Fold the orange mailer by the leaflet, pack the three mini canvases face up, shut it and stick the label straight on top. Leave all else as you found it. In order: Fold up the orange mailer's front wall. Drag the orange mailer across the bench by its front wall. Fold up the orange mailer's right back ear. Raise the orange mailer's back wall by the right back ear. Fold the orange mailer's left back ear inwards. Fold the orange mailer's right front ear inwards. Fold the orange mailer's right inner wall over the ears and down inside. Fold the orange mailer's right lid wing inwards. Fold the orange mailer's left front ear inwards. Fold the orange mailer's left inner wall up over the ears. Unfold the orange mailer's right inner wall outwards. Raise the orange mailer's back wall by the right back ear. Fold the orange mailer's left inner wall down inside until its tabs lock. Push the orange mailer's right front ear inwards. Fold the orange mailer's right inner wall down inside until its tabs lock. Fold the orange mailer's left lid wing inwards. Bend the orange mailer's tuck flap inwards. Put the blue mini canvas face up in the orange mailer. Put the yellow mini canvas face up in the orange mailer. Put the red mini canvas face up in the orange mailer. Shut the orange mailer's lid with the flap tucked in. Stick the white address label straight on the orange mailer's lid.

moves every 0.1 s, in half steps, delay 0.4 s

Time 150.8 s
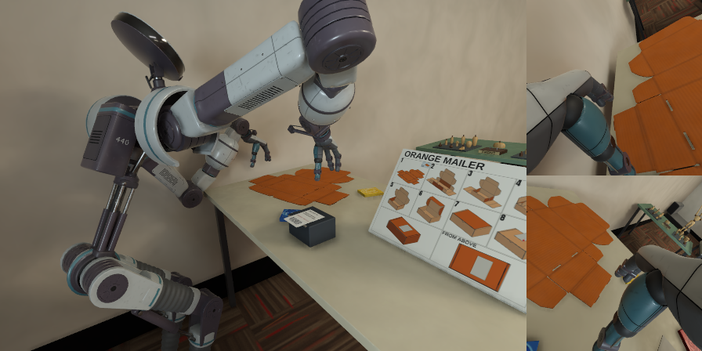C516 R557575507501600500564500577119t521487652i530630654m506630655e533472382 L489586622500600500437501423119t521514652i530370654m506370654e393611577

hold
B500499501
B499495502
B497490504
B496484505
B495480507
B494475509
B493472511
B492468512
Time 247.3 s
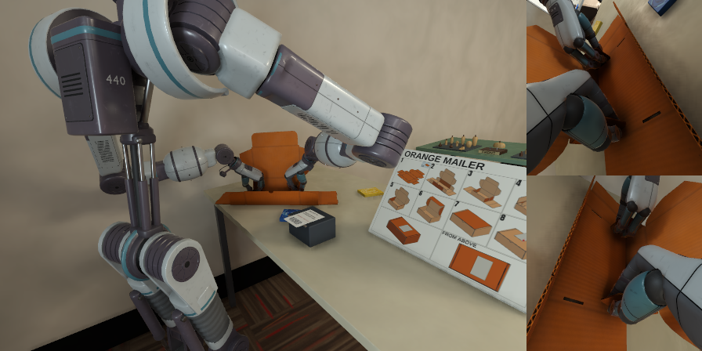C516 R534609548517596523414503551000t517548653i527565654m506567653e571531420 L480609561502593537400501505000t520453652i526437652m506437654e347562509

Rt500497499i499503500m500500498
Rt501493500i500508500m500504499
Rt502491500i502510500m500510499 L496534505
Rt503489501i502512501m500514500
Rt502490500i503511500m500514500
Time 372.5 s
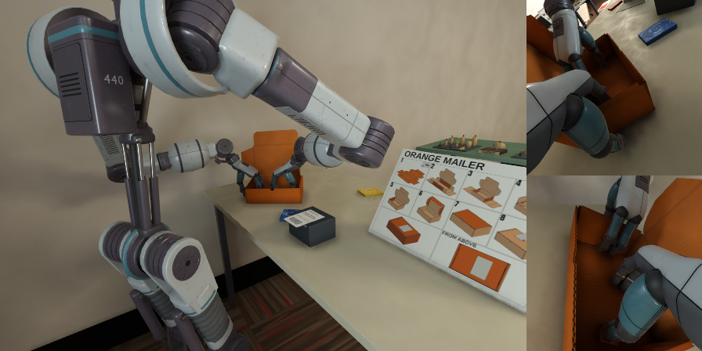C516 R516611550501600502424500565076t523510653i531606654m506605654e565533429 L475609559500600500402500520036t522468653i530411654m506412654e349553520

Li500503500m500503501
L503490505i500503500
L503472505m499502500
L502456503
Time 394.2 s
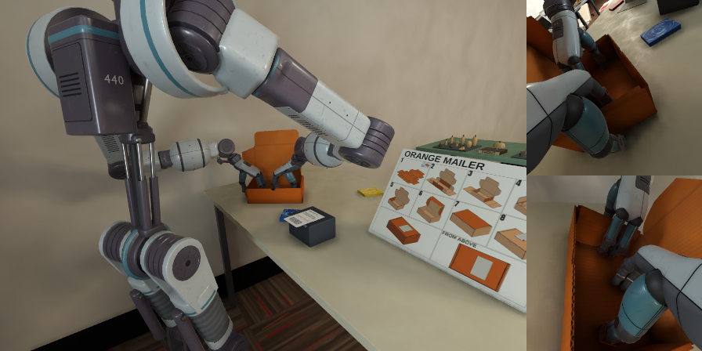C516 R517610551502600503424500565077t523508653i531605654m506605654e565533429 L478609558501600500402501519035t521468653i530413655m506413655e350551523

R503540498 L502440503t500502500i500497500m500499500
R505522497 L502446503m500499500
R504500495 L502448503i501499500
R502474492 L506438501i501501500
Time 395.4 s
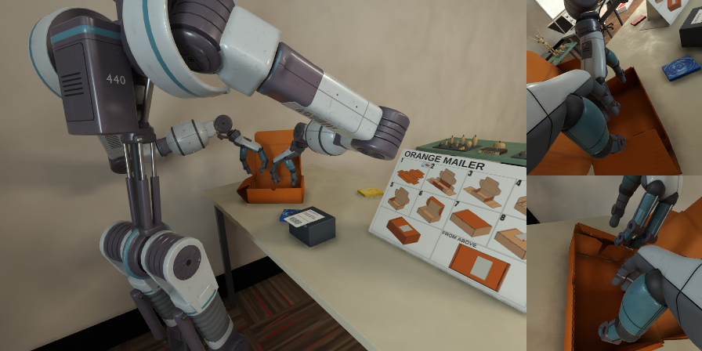C516 R517592546503600504424499565074t521511653i530605655m506605654e572527424 L485578552506600503400506503035t522467653i530411654m506412654e348546528

R604502454487520520500t501508500i500495500m500498500e519480445 L569520441508456483500
R602512481484522520500t500501500i500498500m500498500 L567522442508456483500
R598524515483522521500 L568524443508454483500
R588536547483522521500 L569530448508454483500e584564359
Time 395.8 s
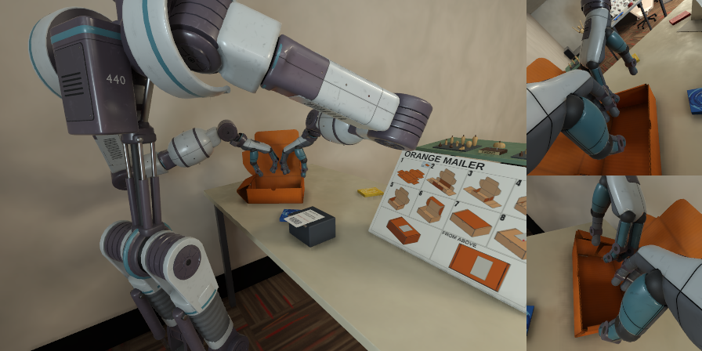C516 R531582536498600500428498569072t521512653i530604655m506605654e578519413 L499579541517598510406519473037t521470653i530413654m506413654e355560514

R575542568484522520500 L569534455509454485500e576542390
R548546581486522519500 L561540472509456485500e560522432
R520552589485524517500 L550542489509458485500e546508465
R495560594485524517500 L534542497505474490500e528500499
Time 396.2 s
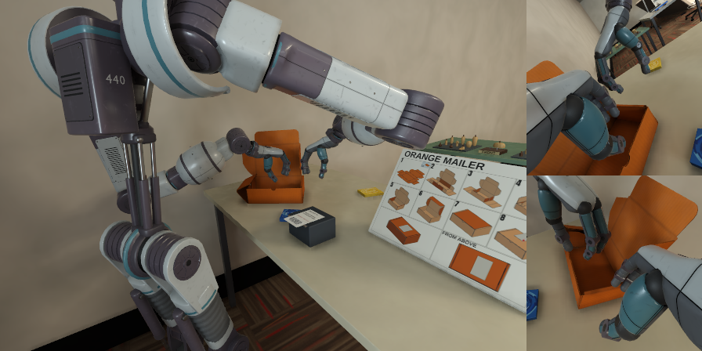C516 R551584534482598492440496580067t521515653i530602655m506603654e580517408 L513582531524595520422531446037t521470653i530413654m506413654e370576490

R478558594487522516500 L523532502504490495500e516496513
R459548572490516511500 L511520502e507496510
R445536548494510506500
R446524523498506501500
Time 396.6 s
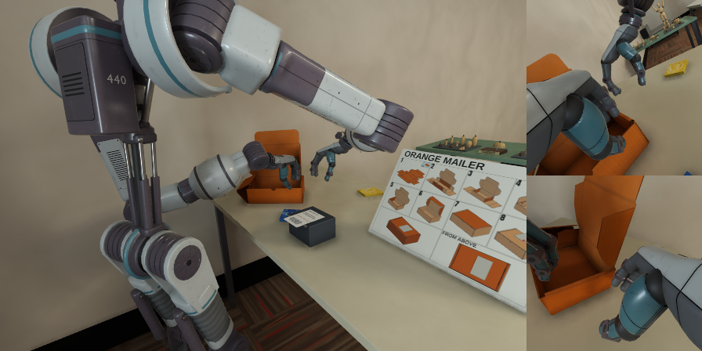C516 R559592550465593485454497589068t521514653i530602655m506603654e574522426 L525589526526591533445542428037t521470653i530413654m506413654e384582475

R456516510
R475508502
hold
R498504501
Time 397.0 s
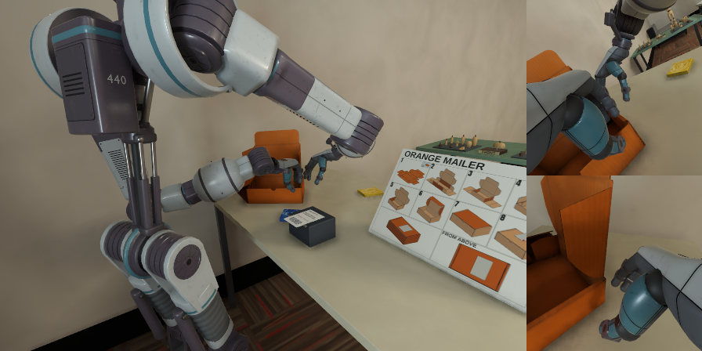C516 R550600564456588484464499593068t521514653i530602655m506603654e563526443 L527591527527590534447543427037t521470653i530413654m506413654e386581476

hold
R497502499 L500502500
R499496498 L501504502
R497494495 L502506506
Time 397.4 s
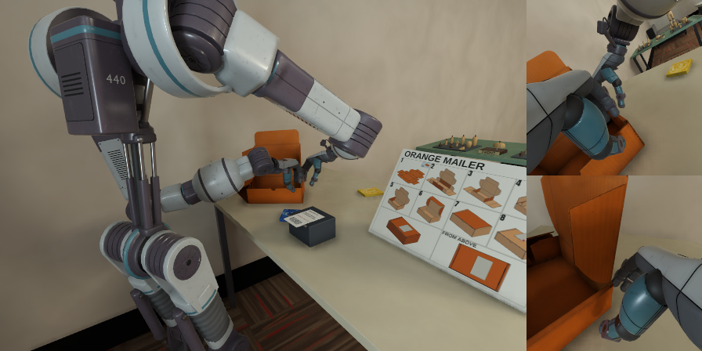C516 R546602564456589484464499593068t521514653i530602655m506603654e562528443 L527591527527590534447543427037t521470653i530413654m506413654e386581476

R497494492498500501500 L504508509499498503500
R495496489 L503508512
R497496488 L503508512
R497500488 L503506512
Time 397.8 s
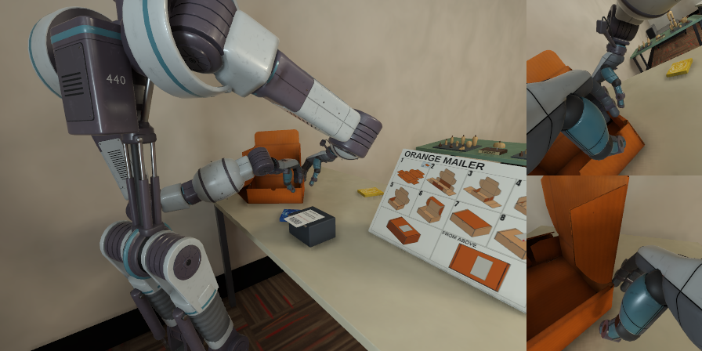C516 R546601564456589484464499593068t521514653i530602655m506603654e562528443 L527592527527590534446543427037t521470653i530413654m506413654e386581476

R499500491 L503502508
R498502494498498501500 L502502506500498500500
L501502504
hold
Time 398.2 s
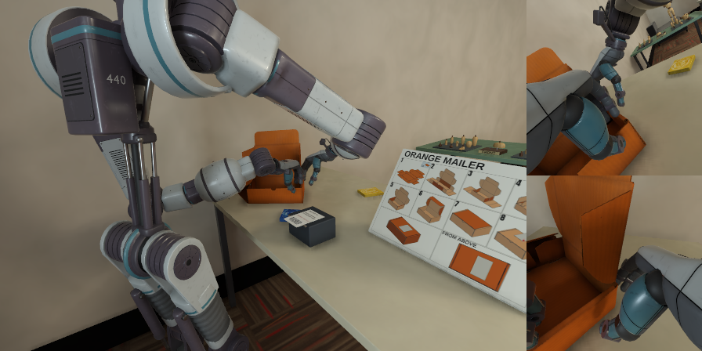C516 R545600562456588484464499593068t521514653i530603655m506603654e563528440 L528593530525591534447542427037t521471653i530413654m506413654e387581477

Lt500499500
Ri500497500 Lt500499501
hold
hold
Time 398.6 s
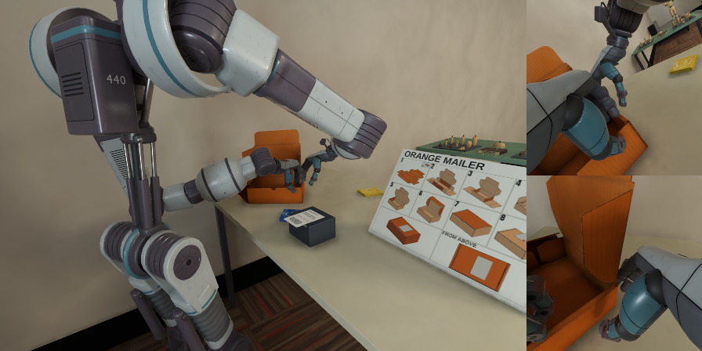C516 R545600561456588483464500593069t521514653i530604655m506603654e564528439 L528593531525591534447542426038t521472653i530413654m506413654e388581477

R498502497i501496500 Lt500498500
R498502494
R497502492
R497502492i501496500 L500502500
R499502491 L500504500
R499502491 L501508502t500498499
Ri500496500 L501510502
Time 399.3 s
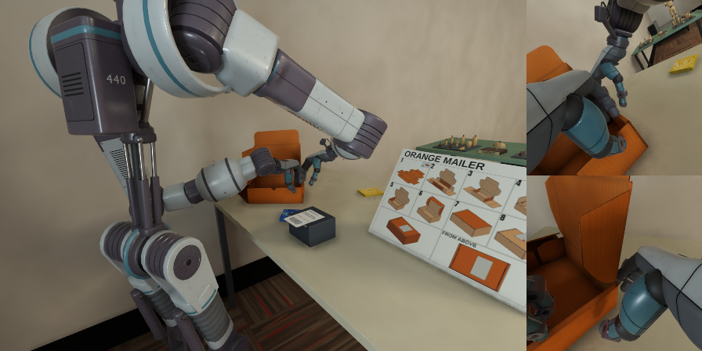C516 R545600561456588483464500593069t521514653i530603655m506603654e564528439 L528593531525591534447542426038t521472654i530413654m506413654e388581477

R499502496i500495500 L501514502t500497499i500500501
L502516503
L502520503
Ri501494500 L502524506
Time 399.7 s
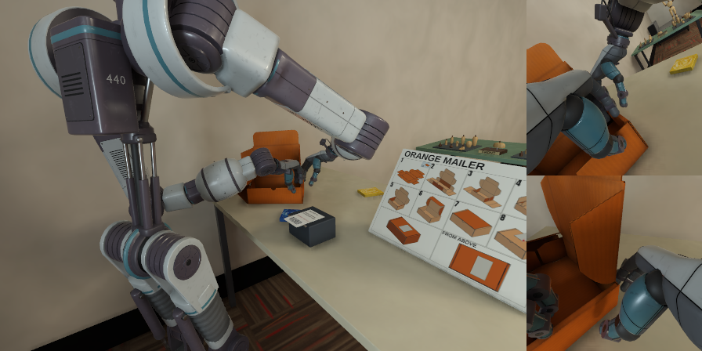C516 R545600560456588483464500593069t521514653i530603655m506603654e565529437 L528594531525590534447543426038t521471654i530413654m506413654e388581477

L502528506498500504500
Li500501501
Li500502501
hold
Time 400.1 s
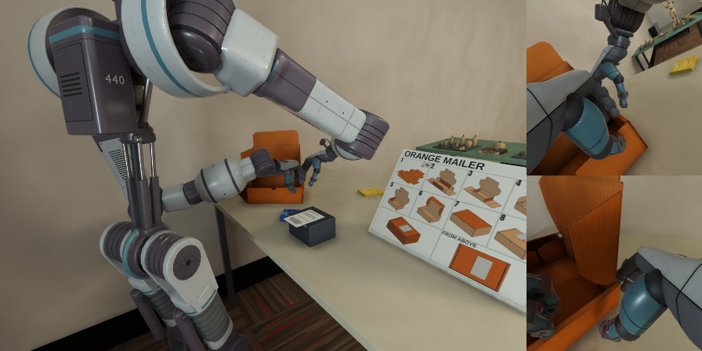C516 R544600559456588483464500593069t521514653i530603655m506603654e565529437 L528594530526590535448544427038t521471653i530413655m506413654e387581477

Ri501493500 Lt500499500i500503500
hold
hold
R502502503 L503532508
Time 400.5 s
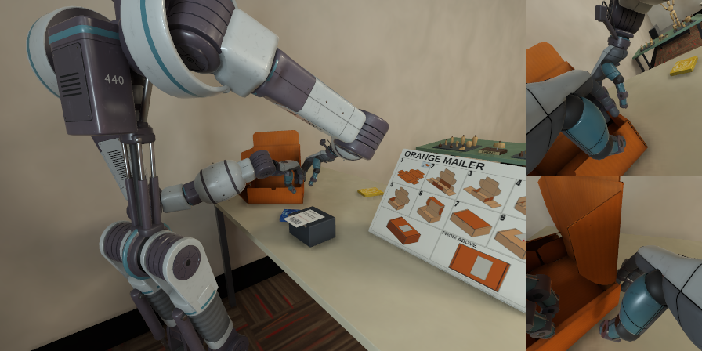C516 R544600559456588483465500594069t521514653i530603655m506603654e565529437 L528594530527589536448545428037t521470653i530412655m506413654e387581476

L503536508t500499500i501503500
R502502503i501493499 L503540508
L502544511
Ri501494500 L502548511t500500501i501505499
L502552511
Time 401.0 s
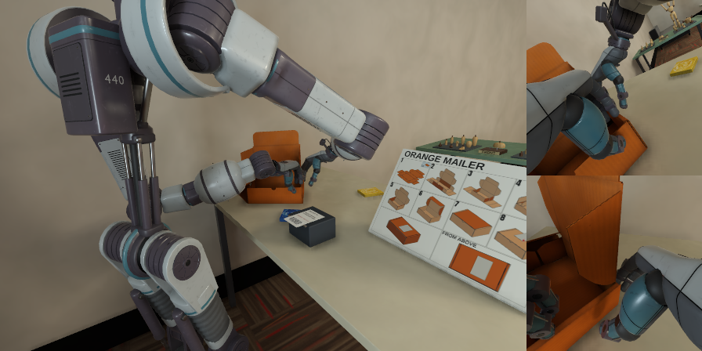C516 R544600559456588483465500594068t521514653i530602655m506603654e565529437 L528594530528589536448546428037t521470653i529412655m506413654e386581476

Li500506500
Lt500500499i500507500
Lt500500499i500509501
hold
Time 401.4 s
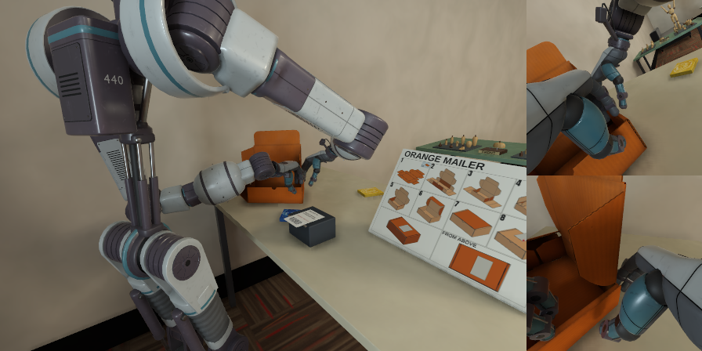C516 R544600559456588483465500594068t521514653i530602654m506603654e564529438 L528595530529588537449547428038t522470654i530411654m506413654e386581476

Li500510501
Ri502494500 Li500510500
Li500511499
hold
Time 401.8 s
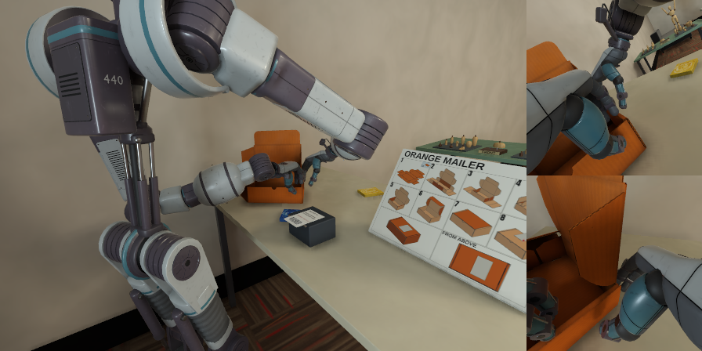C516 R544600559456588484465500594068t521514653i529602654m506603654e564529438 L528595530530588538449548429039t522471653i530410654m506413654e386582475

Li500511499
Ri501495500 L499552510i500511499e507496514
R502502503 L497552509e503496512
L494554509i501512498
L495554508i501513498
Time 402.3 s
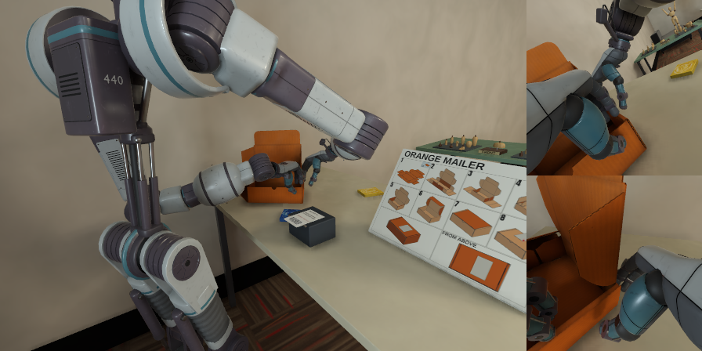C516 R544600559456588484465500594068t521514653i530602655m506603654e564529438 L528594530530587538449548429038t522471653i530411655m506413654e386582475

L495556508i500515497
L498558508
L499562510i500518497
L499564510i500519497
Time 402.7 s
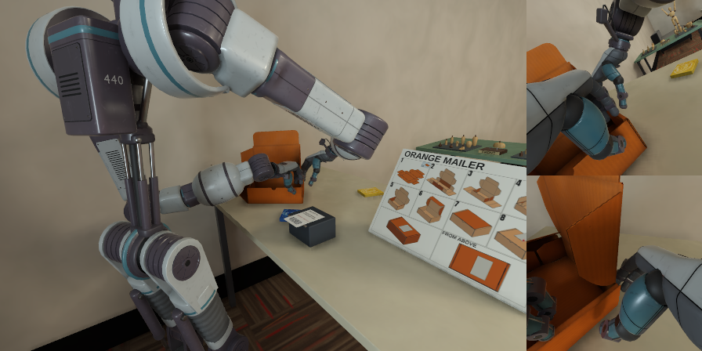C516 R544600560456588483465500594068t521514653i530602655m506603654e564529438 L528595530530587538449549429039t522471653i530410655m506413654e384581476

Li500521497
Li499522496
Li499523496
Li499525495
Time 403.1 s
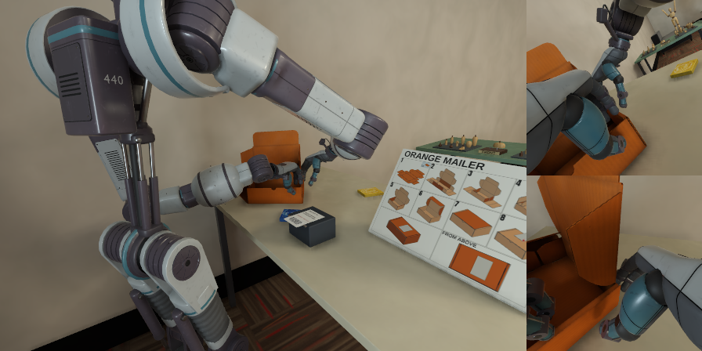C516 R544600560456588483464500593068t521514653i530602655m506603654e564529438 L527595530531587539449549429040t522471653i530408655m506413654e384582475

Li499526495
L500562512i499527495
Li500528494
Li500529494
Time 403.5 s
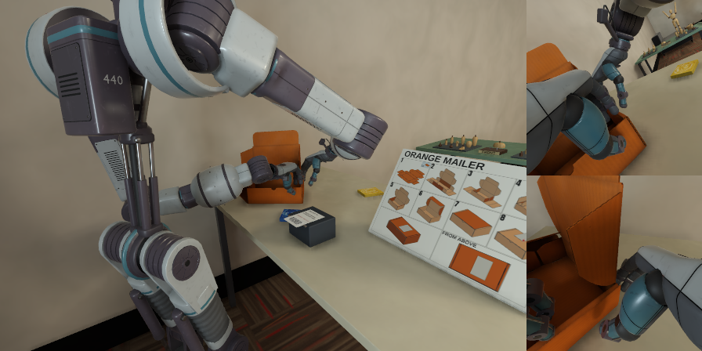C516 R544600560456588483465500593068t521514653i530602655m506603654e564529438 L527595529531586539450550430040t522471653i530407655m506413654e383582475

R505504504 L499560510t500501500i500526495
R505504508 L498546508
R506504513i501495500 L498528504i499527494
R507502514 L499512503
R504500514497500499500t500499500i500499500m500501500 L497498499487498513500i499528493
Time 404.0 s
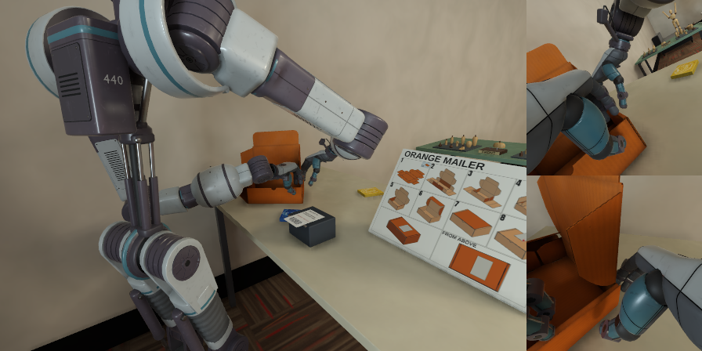C516 R544600560456588483464500593068t521514653i530602655m506603654e564529438 L527595530531586539450550430040t522471653i530408655m506413654e384582475

R501492509488506496500t500498500i500501500m500502500e505476516 L490494499481496508500e512494514
R498486504476514492500t500499500i499503500m500501500 L484496501473494503500i500518494e505490526
R498482501467516490500t500496500i499507500m500503500 L481510508467490500500t499497500i500509496e500488533
R493490500466516491500t500499500i499503500m499500500 L484522508461486499500t499497500i500496501e499486542
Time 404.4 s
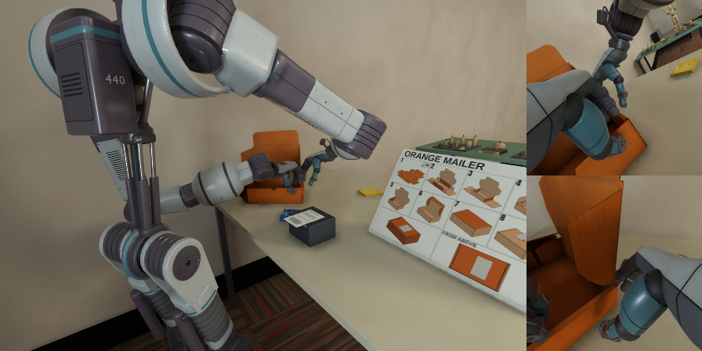C516 R545600561456588483464500593067t521514653i531600655m506603654e564529440 L527594530529588538449547428040t522472653i530411656m506413654e385582475

R496494501466516491500t500496500i500505500m500503500 L489534509458486499500i500482505e500486540
R496494501468518492500t500499500i500501500m500501500 L495542508460486497500i500478506e500484540
R494498499480522494500t500498500i500503500m500502500 L501548504460486497500i500479504e501486535
R491504497491524497500t500501500i500499500m500499500 L499546503462486496500i500484502e499484539
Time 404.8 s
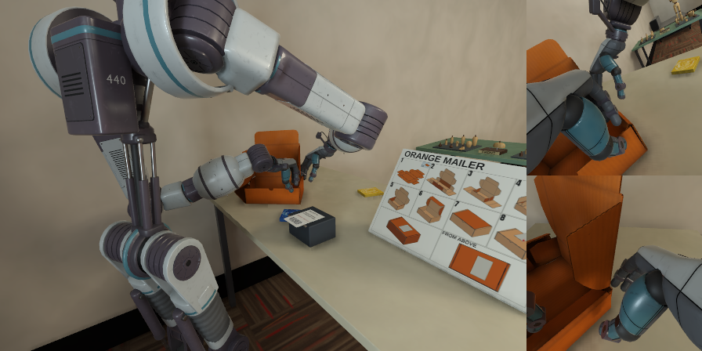C516 R545596562458587474472515595070t521512653i530602655m506604654e566522444 L525592530527593525451535420028t522472653i529435649m506413654e386580480

R488508493496526498500i500498500 L499546503462486496500t500501500i501489501e501490523
R487506494499528498500t500503500i500500499 L502542503466488496500t500501500e505498504
R486506497499528498500t500504500i500499500 L503538501477492498500
R488508496499528498500t501509500i500496500m500497500 L502538499i500498501
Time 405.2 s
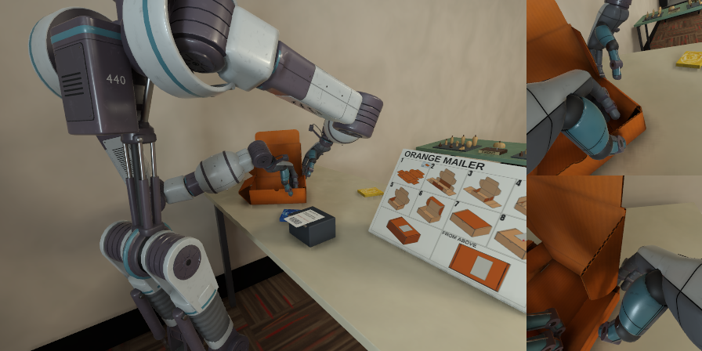C516 R544593563458583462486535593076t521510653i530607655m506606654e566516449 L524599531528596501461513409037t521471653i529416654m506413654e386577488

R492506498499518498500t501515499i500491500m500495499 L502526499t500496500i500501500
Rt501511500i500493500m500495500 L501522497t501492499i500505499m500501500
Rt500508500i500494500m500492500 Lt501489498i500508499m500501501
R499506498t500502500 Li500506499m500500501
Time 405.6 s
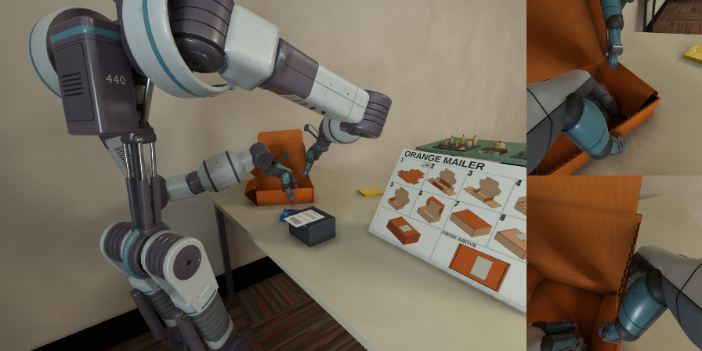C516 R542593562453583470505537593074t521512653i530606654m506606654e570516443 L524606531532593483469493405042t521472653i530406655m506413654e387577490

Rt499499500i500497500 L498518497t500493499
Rt500497500i500499500 Lt500496499i499500500m499498502
Rt500496500 Lt500498500i500498501
Rt500496500i500501500m500496500 Lt500499500
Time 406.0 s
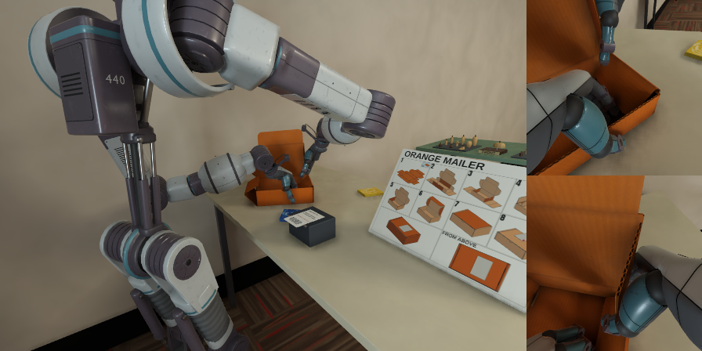C516 R541593562452583474513537592057t522525653i530600654m505604654e571516441 L525608531532593483469493405035t522468653i530410654m506417652e387577490

Lt500499500i500498500m499497503
Rm500497500 Lt499500500i500498500
Rt500498500
R503504501t500495501i500503500m500500499 Li500498500
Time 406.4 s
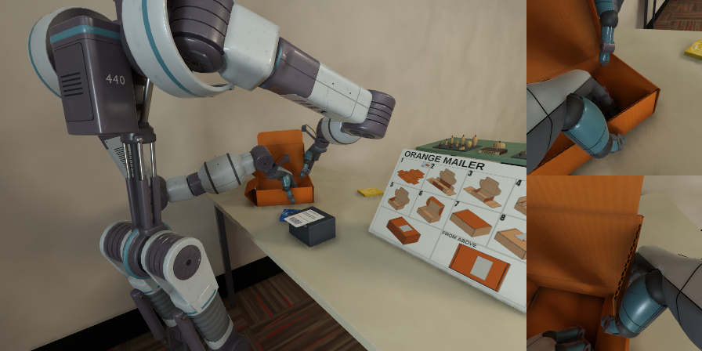C516 R541594562451583474513537592057t522523653i530598655m506602655e571516440 L525608531532593483469493405032t522467653i529413654m506417651e387577490

R505504504t500489501i500508500m500505500 Lt500501500
R505502504t500486500i500511500m500509500
R505500504t500489500i500509500m500509500
R511500502m500505500 Lt500499500
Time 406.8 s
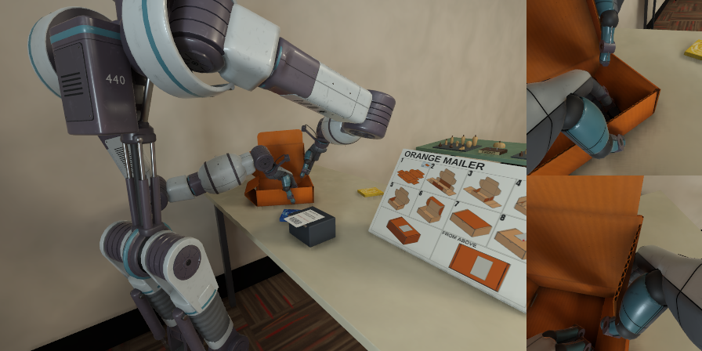C516 R541594562451583474513537592060t521520653i530599655m506602655e571516440 L525608531532593483469493405034t522469653i530411655m506418651e387577490

R522500500
R533500500
R539500501t500502500i500498500m500498500
R542500501t500505500i500495500m500495500
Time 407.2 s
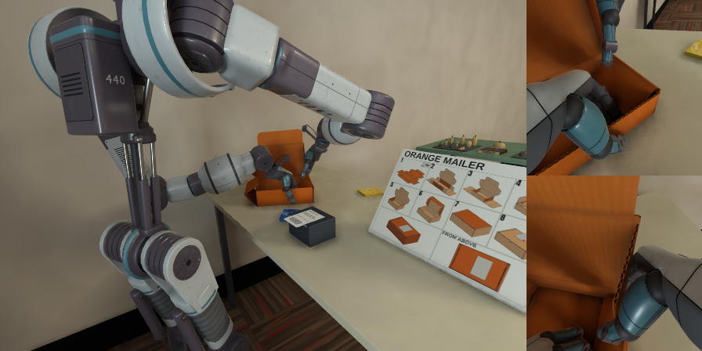C516 R541594563451583473513537592082t521507653i530610655m506610655e570516441 L525608531532593483469494405036t522470653i529410654m506418651e387577490

R542498501t500509500i500491500m500491500
R539496498506494498500t500511500i500490500m500490500
R539494494512488497500t500510500i500489500m500489500
R536490486521482496500t500510500i500489500m500489500
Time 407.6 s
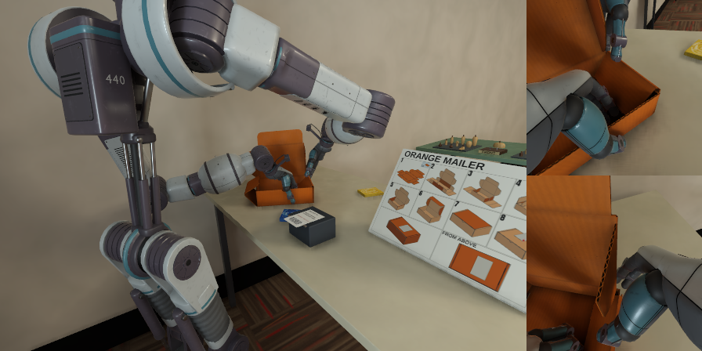C516 R547593562451583473513537592086t521505653i530611655m506611655e570516441 L525608531532593483469494405036t522470653i529410654m506418651e387577490

R531484482526478495500t500509500i500489500m500489500e519500456
R523484473527476494500t500509500i500489500m500489500e523500447
R516480470530476495500t500509500i500490500m500489500
R510484465530474495500t500510500i500495500m500494500
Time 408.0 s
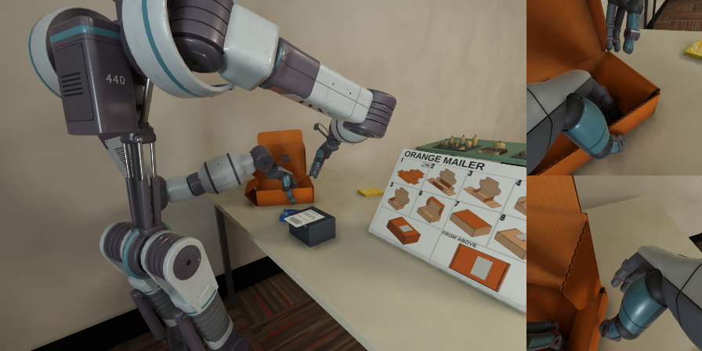C516 R555592562453585475509533594064t521516653i530599655m506600655e571516440 L525608531532593483469494405036t522470653i529410654m506418651e387577490

R505488461528474496500t500500499i500499500m500499500
R497494459528474496500t500507498i500493499m500496499
R491498458528474496500t500501500i500498500m500498500
R489502457528474496500t500503501
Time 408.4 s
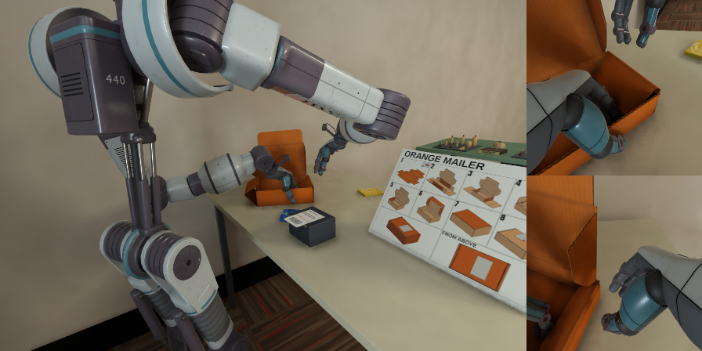C516 R560589557461591485494514599039t521527654i530586655m506586655e576516429 L525608531532593483469494405036t522470653i529410654m506418651e387577490

R490502459528476496500t500501500i500499500m500499500
R487504458528474496500t500501500i500501500m500501500
R485506459528474496500
R479510464528474496500m500501500e492524455
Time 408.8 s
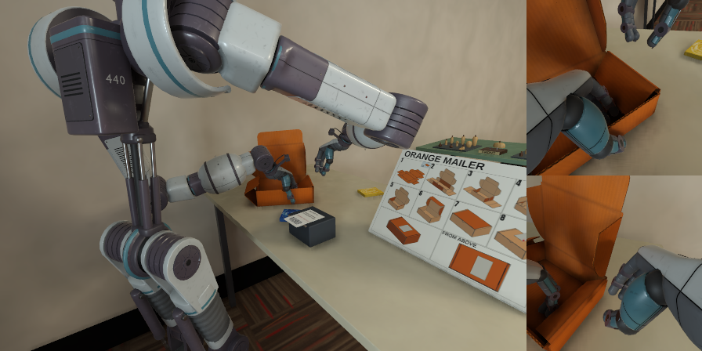C516 R560587549467594498475494597027t522533652i530580654m506581654e578519416 L525608531532593483469494405036t522470653i529410654m506418651e387577490

R475512469528474496500e488526463
R470516479528474496500e482532476
R468522488527474497500e477538486
R470522494522478497500e478534495
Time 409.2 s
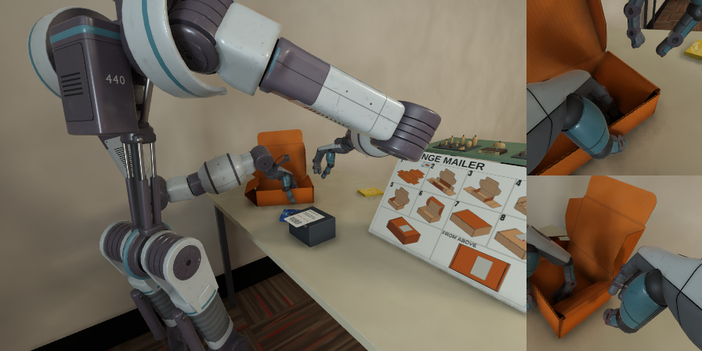C516 R558587541470595512457476587028t522534653i530581654m506582655e577524404 L525608531532593483469494405036t522470653i529410654m506418651e387577490

R476520499518484498500e482528498
R484514501511490498500
R486512500
R494506502
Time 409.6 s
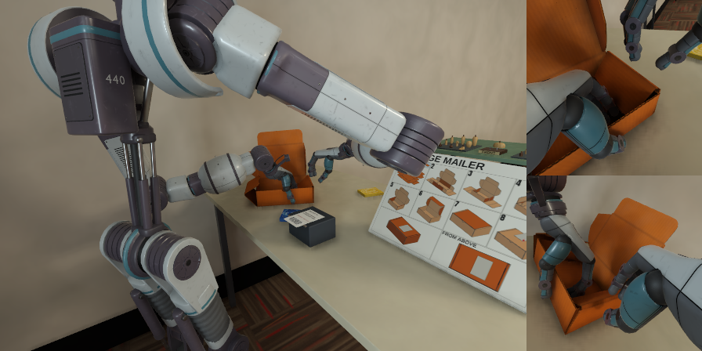C516 R552589537470592526441461571028t522534653i530582654m506582655e574530398 L525608531532593483469494405036t522470653i529410654m506418651e387577490

hold
hold
hold
R500504500503500505500 L498512494499488496500t499500500i500498500m499496503e492500498
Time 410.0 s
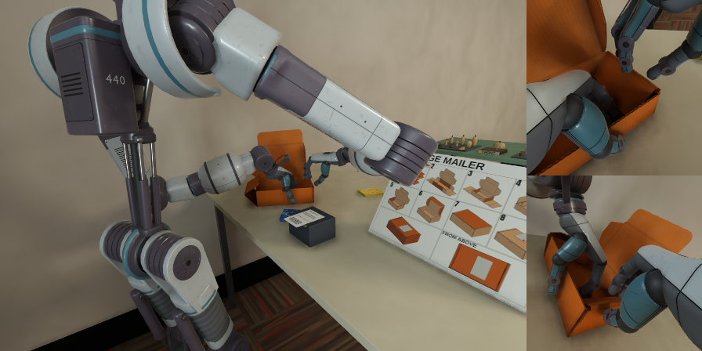C516 R548592537469590531435456562028t522534653i530582654m506582655e572534397 L525608531532593483469494405036t522470653i529410654m506418651e387577490

R500504500505500508500t500505499i500497499m500498499 L500508488502478492500t500503500m499493503e488502493
R500506500507500510500t500501500i500499500m500498500 L500506486504472488500t500506500i500497500m500491503e495510474
R498504501509500511500t500503500i500499500m500499500 L503504486502472489500t500506500m500491502
R497506499509500511500t501508498i500496499m500498499 L510504489502482492500m500492502
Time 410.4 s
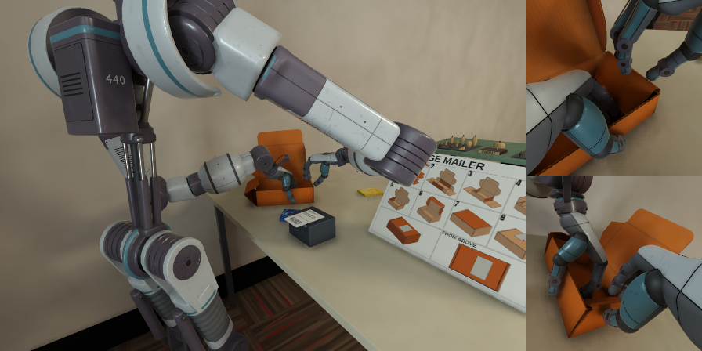C516 R547592537469590531435456562028t522534653i530582654m506582655e572534397 L525608531532593483469494405036t522470653i529410654m506418652e387577490

R497506499508500509500t501514497i500492498m500496499 L516504495t500502500m500493502
R498506501504500507500t502512497m500497499 L521506499i501500500m500494502
Rm500498500 L524506501m500494502
R494504502t503497501i500506502m500502501 L529506497
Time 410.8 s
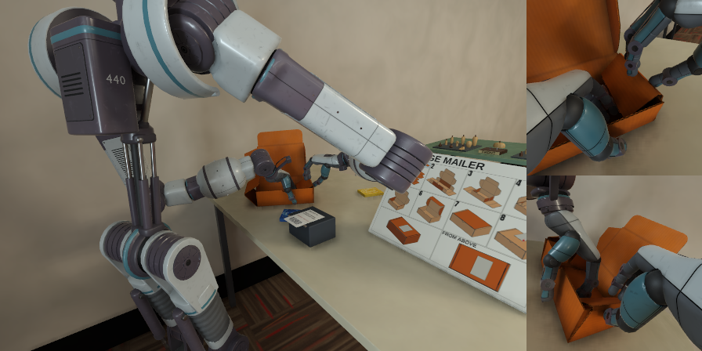C516 R547593537463585536439448560025t521535653i530580654m506581654e569538397 L525608529542591493487498401046t521476653i529407654m506411653e386578486

Rt505497501 L530504495m499493503
Rt507498502 L533504493i503501501
Rt510502501 L534506494m499493504
Rt512505500 L536506496499504498500
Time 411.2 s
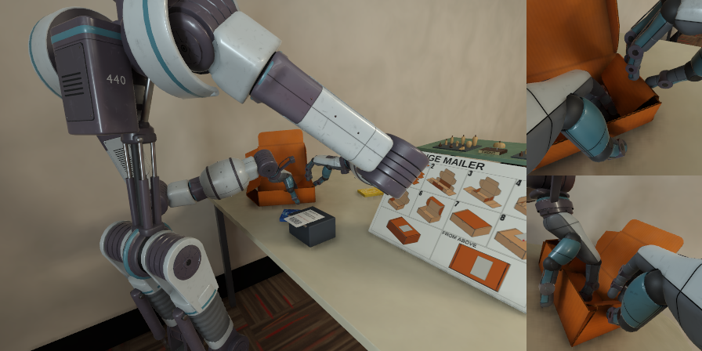C516 R548593537460583539441444558017t517538652i530573652m506577653e567540396 L528608530542591494490499401049t521477653i528407654m506409653e389579484

Rt514508500 L537504495i504501500m500492504
Rt515510500 L537504495m500491505e522496507
Rt517512499 L536504493e517494508
Rt519514499 L534504494i506500500m499490506
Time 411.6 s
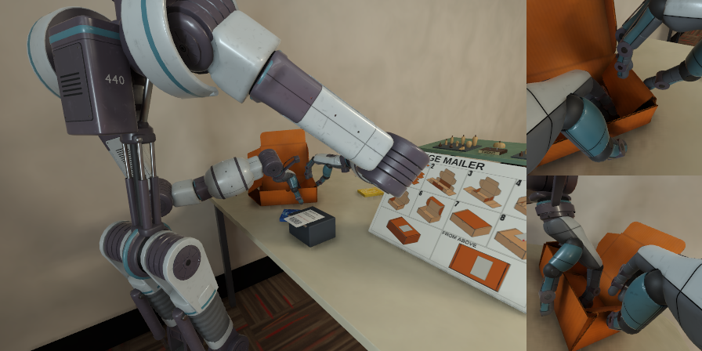C516 R548591537461583539440445558030t514529654i530579655m506579654e567540396 L532608529541591495491499400048t521477653i527407655m506409653e394579483

Rt521516498 L532504494i507500500m499489506
Rt523519498 L529504493i508500499m498488506
Rt524521497
Rt525522497 Li509499499m498487506
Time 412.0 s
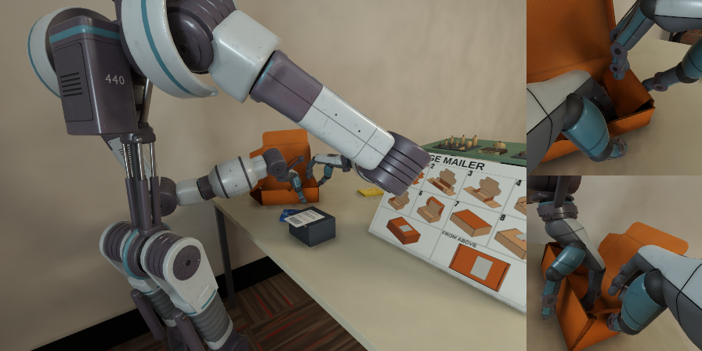C516 R549591537462584539440445558032t512527653i530580655m506579654e568539396 L535608529540591495492498400048t521477653i526408655m506409653e398578483

Rt526523496 L527504494i509499500m498486507
Rt527525495 Li510499500
Rt528526495 Lm498485507
Rt529527494 Lm497484507
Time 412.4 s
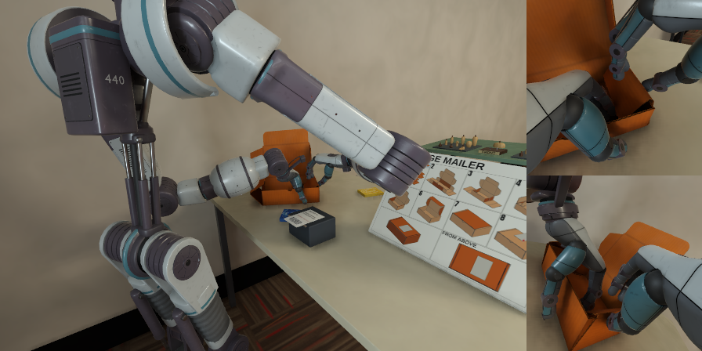C516 R550591537462584539439446558032t513528653i530580655m506579654e568539396 L535608529540592496493498400048t521477653i526408654m506410653e399578483

Rt530528493 L518504495
Rt530529492 L507504496i510499501m497483507
L493506497
Rt528529491 L482506498i511499500m496483506
L478506500i511500500m495483506
